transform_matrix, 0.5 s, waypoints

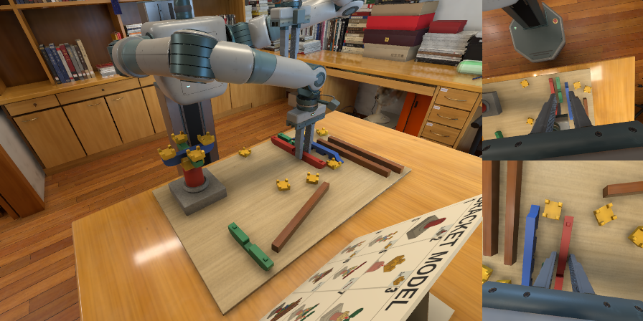R 555 136 774, 0 0 -100, 0 -100 0, 30. L 406 199 1036, 0 0 -100, 1 100 0, 30. Base. Camera 1012 -413 1223, -70 45 -56, 58 81 -7
right matrix: 1.000 -0.003 -0.001 0.555 -0.003 -1.000 0.000 0.136 -0.001 0.000 -1.000 0.774; gripper: 0.030
left matrix: -1.000 0.010 0.005 0.406 0.010 1.000 -0.004 0.199 -0.005 -0.004 -1.000 1.036; gripper: 0.030
base: 0.000 0.000 0.000

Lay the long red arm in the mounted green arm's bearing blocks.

right matrix: 1.000 -0.003 -0.001 0.555 -0.003 -1.000 0.000 0.136 -0.001 0.000 -1.000 0.773; gripper: 0.009
